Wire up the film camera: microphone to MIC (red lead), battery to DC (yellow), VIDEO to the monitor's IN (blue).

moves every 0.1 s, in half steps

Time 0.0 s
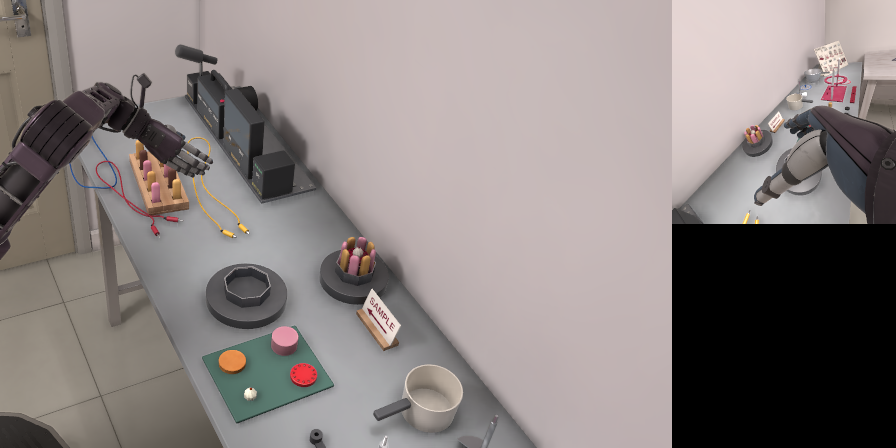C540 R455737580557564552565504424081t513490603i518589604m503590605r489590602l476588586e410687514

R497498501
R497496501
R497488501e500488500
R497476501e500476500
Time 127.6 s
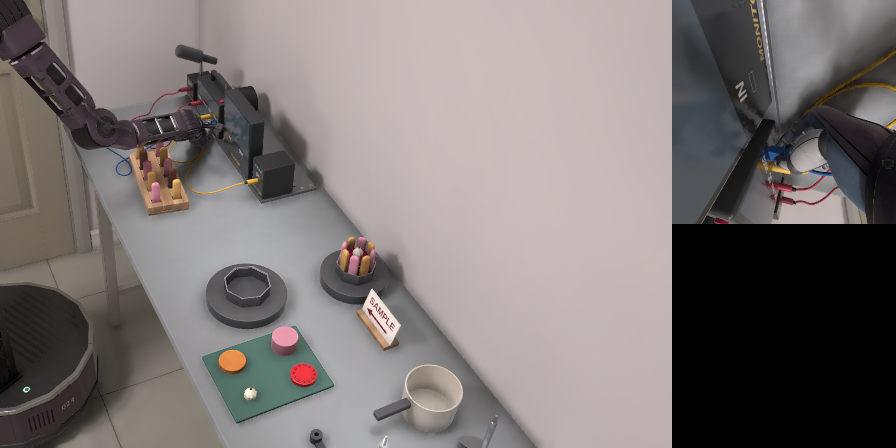C540 R447810713524505597490599497006t508531605i515549606m502549605r491536547l482535543e392763628

R496498500
R492498498
R493498496
Rt507531485i502483493m502486493
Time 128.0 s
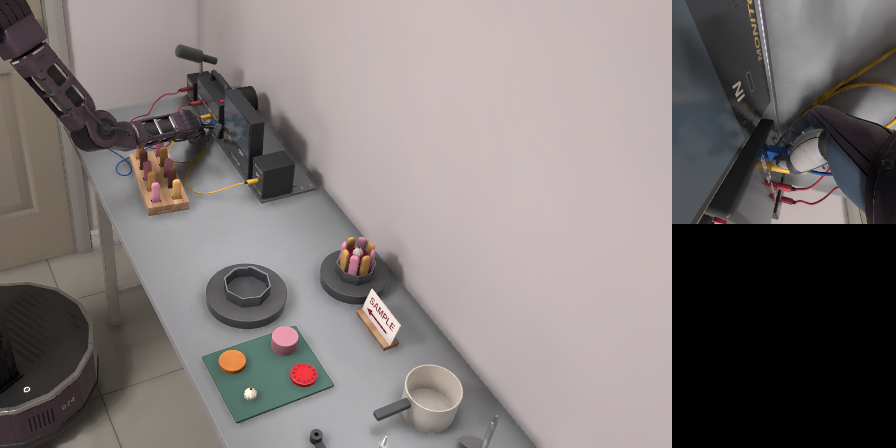C540 R447810713525505597491600497006t509530605i515549606m502549605r491536547l482535543e391763627

R497498501t508534482i501482492m502484492
R499498502
R504496502
Ri491484493
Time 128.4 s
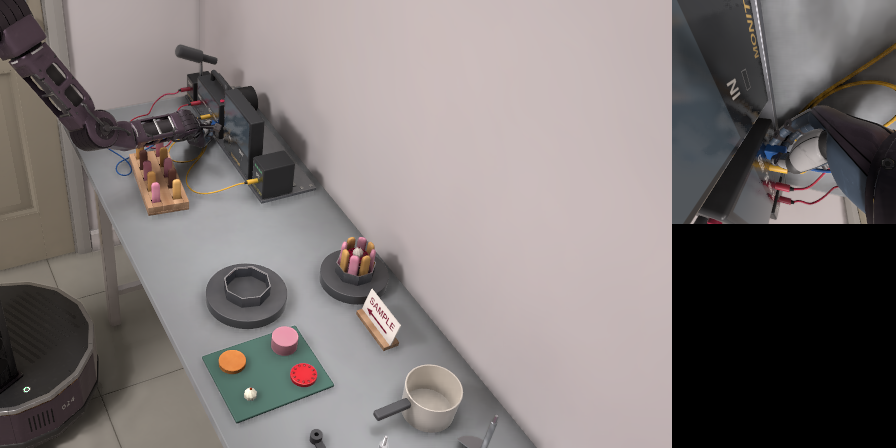C540 R446810713524505597490599497005t512530605i526547606m509549605r491536547l482535543e391763627

R507496499501500498500
hold
hold
hold
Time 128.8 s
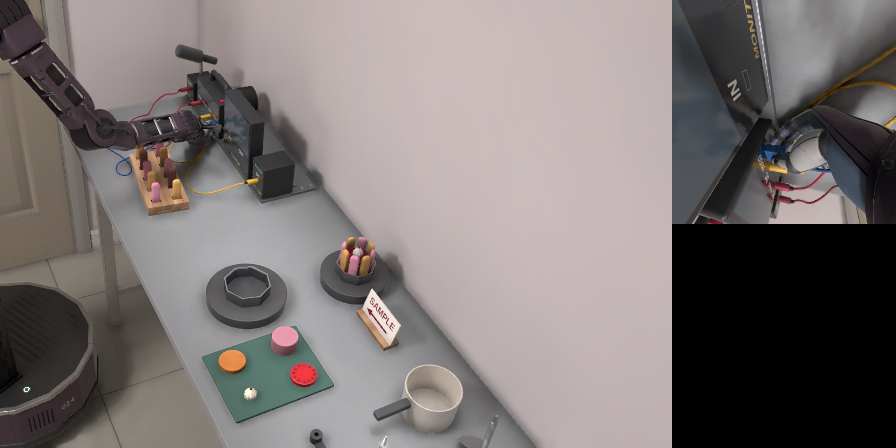C540 R446810713523505597490599497005t512530605i525547606m509549605r491536547l482535543e391763627

R500500500500500500500
hold
hold
hold
R497500501500500500500
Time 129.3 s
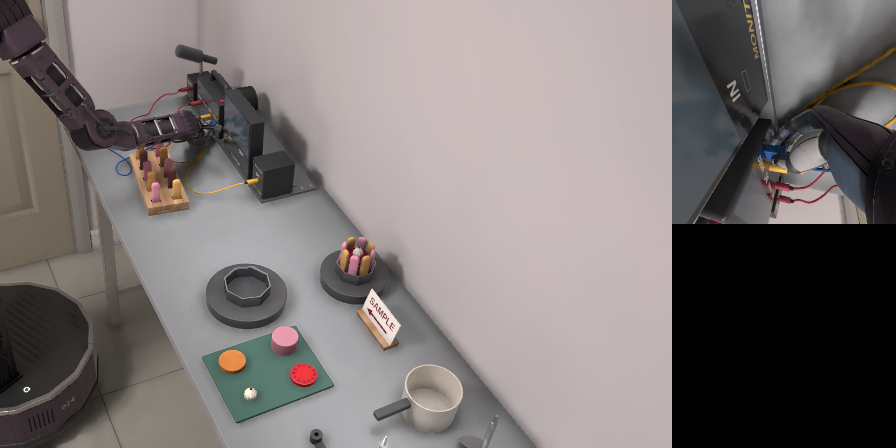C540 R446810713523505597489599498005t512530605i525547606m508549605r491536547l482535543e391763627

hold
hold
hold
R500498500t505534482
R503496499499502497500t503525489i493489495m496489495r500500501l500500501
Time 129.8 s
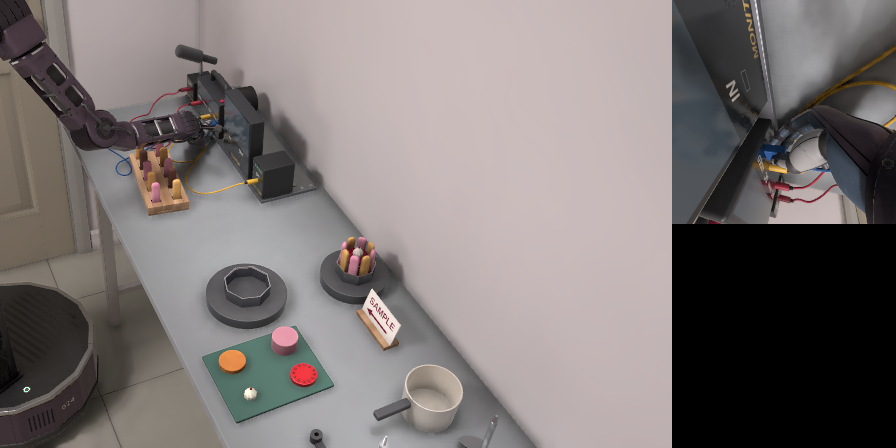C540 R446810713523505597489599498005t512530605i525547606m509549605r491536547l482535543e391763627

R505496498t501508497i494499498m497497498r500498506l501498505
R505496498499502497500t501497499i496505499m498503499r500498507l500499505
Rt502495499i498505499m499503499l500499503
Rt503495500i499505500m499503500r500500504l500500501
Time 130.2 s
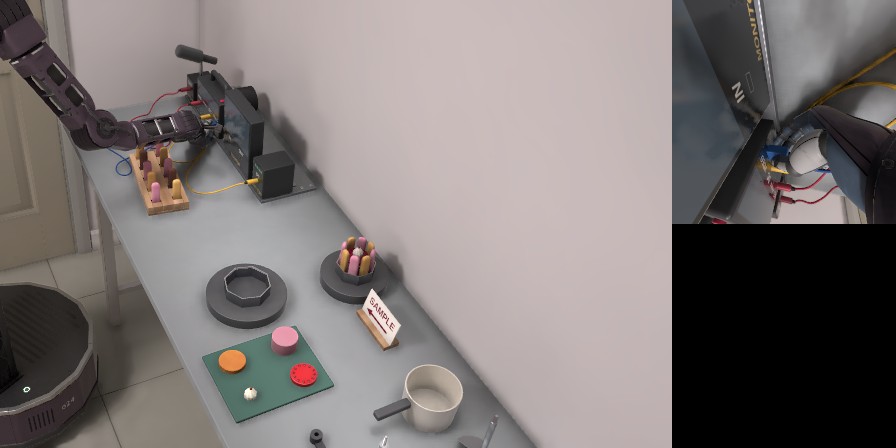C540 R447810713524505597490599497011t512528604i521551605m506552605r491534553l482534547e391763627

Ri499503500l500500501
R497498501t500499500i499501500
Ri500499500l500500501
Rm500499500l500500501
R496500498
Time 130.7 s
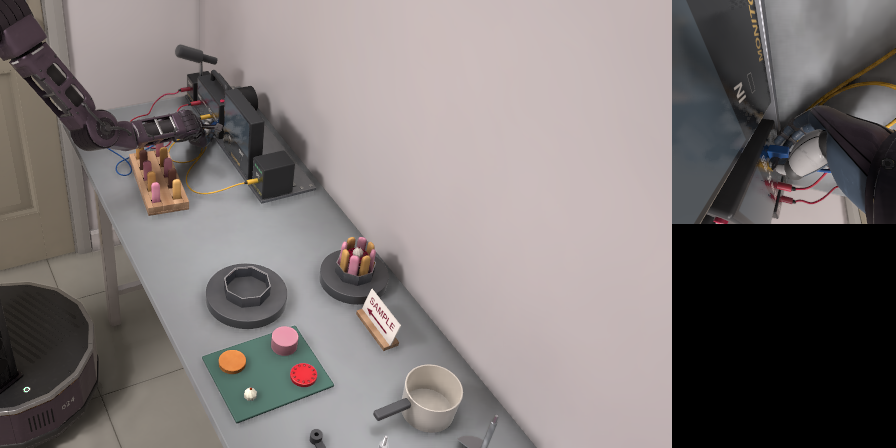C540 R447810712524505597490599497015t513525604i520553605m505553605r491534556l481534549e391763627

hold
R495498493t500495500i500506500m500505500
R485498472
R475494453500496496500i500505500m500505500
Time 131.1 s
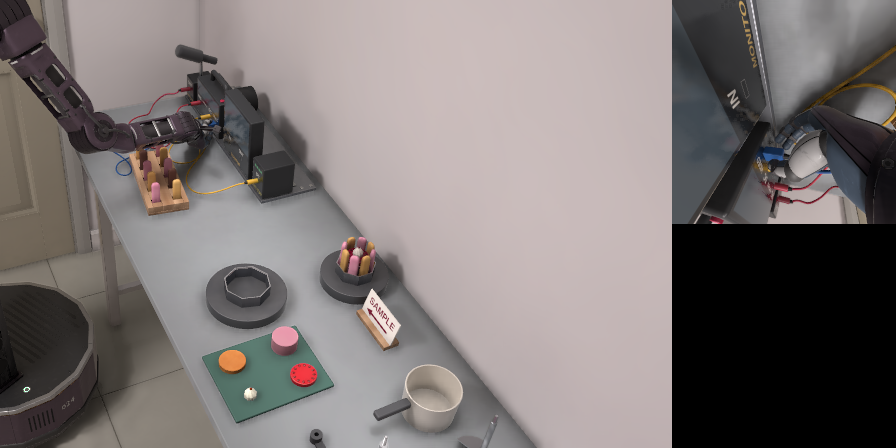C540 R446810709524505597490599497024t513521604i520558605m505557605r491534556l481534549e391763624

R463476454497488485500
R459454470495480475500
R459442488496476469500
R463440497496476469500
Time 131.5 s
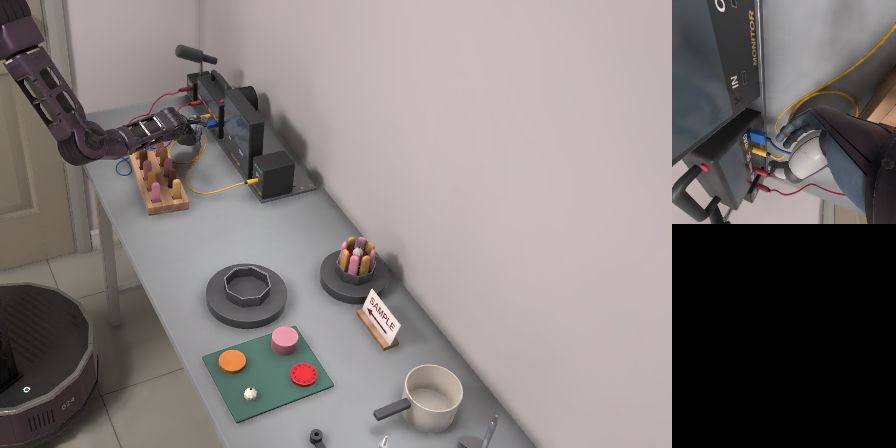C540 R438801703512505599508600494026t513521604i520559605m505559605r491534556l481534549e389762611

R465438502496476469500
R465438502496474469500
R465438502495474466500
R465440502495474466500
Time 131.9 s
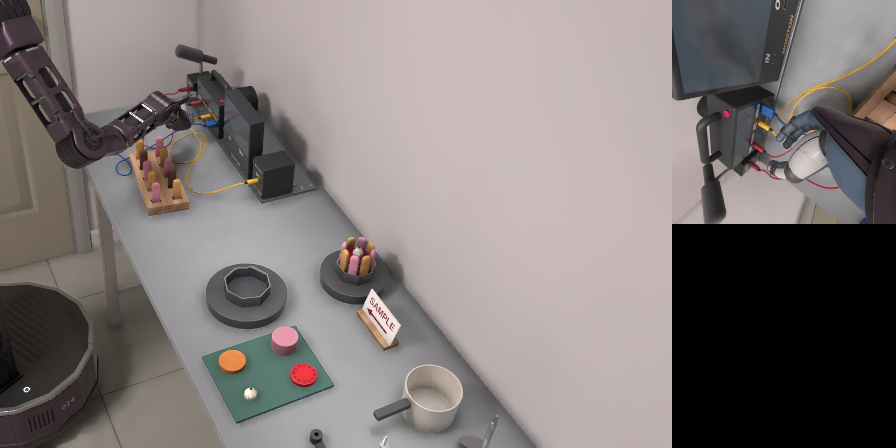C540 R431789703496507600531595494026t513520604i520559605m505559605r491534556l481534549e390758604

R462446503496474469500
R456452502496474469500
R451462504494476468500
R446472503494476468500
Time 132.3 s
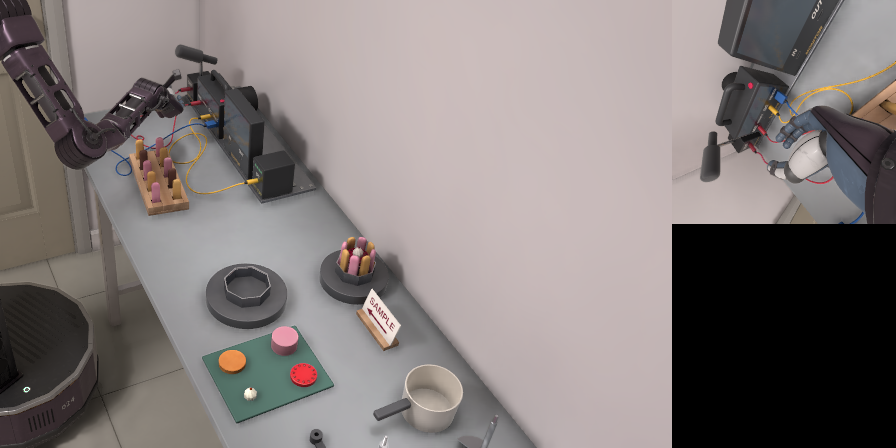C540 R422780703482514597552585498026t513520604i520559605m505559605r491534556l481534549e391754600

R439482504496474469500e500488482
R436490502496474469500
R433494503494474468500
R430496504494474468500
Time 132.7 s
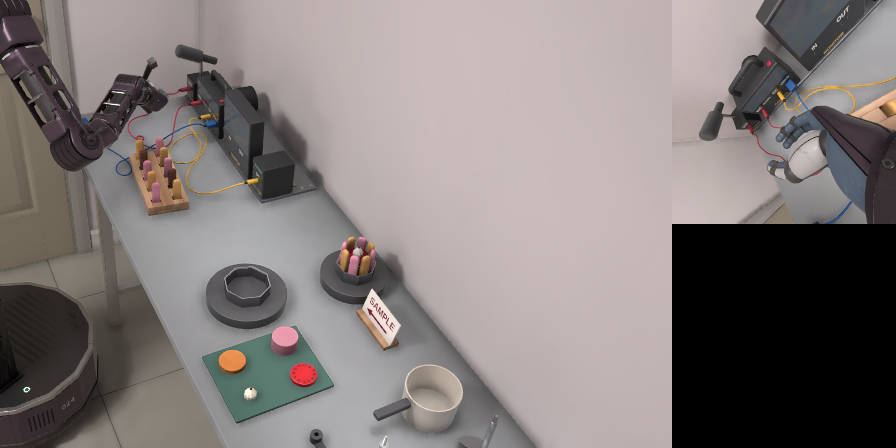C540 R409779704469523592569572506026t513520604i520559605m505559605r491534556l481534549e390754597

R432498505496476469500
R430500504496476469500
R432500505494474468500
R435504504494474468500
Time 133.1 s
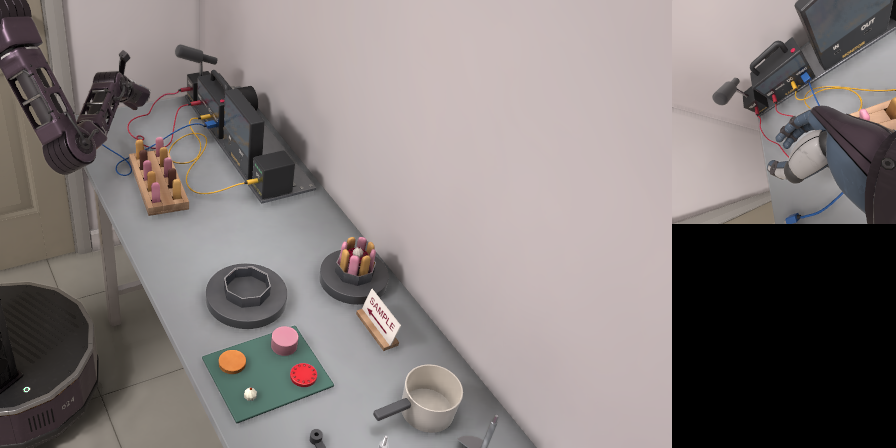C540 R395779704460534585582555517026t513520604i520559605m505559605r491534556l481534549e386756596

R439514504494474468500
R442524503496476469500
R448532504496474469500e490506502
R453540504494474468500e494506503
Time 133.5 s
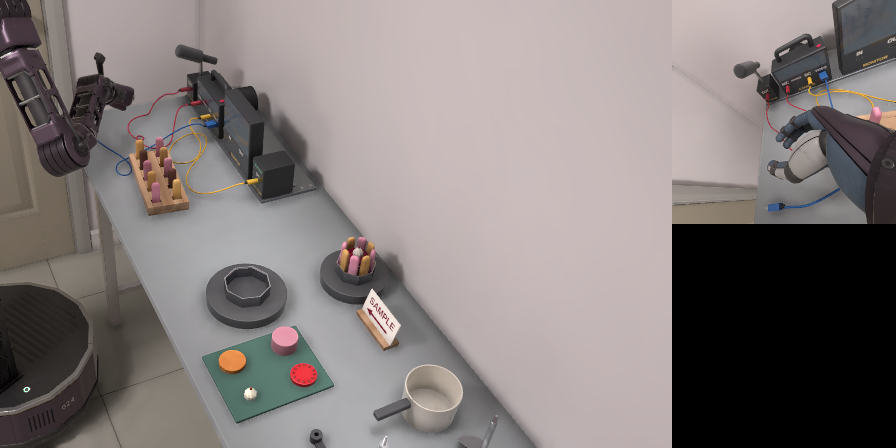C540 R384784704454546576588537531026t513520604i520559605m505559605r491534556l481534549e383758596

R460548504494476468500e493508505
R460554504494476468500e486512506
R460556504494476468500
R460558504494474468500
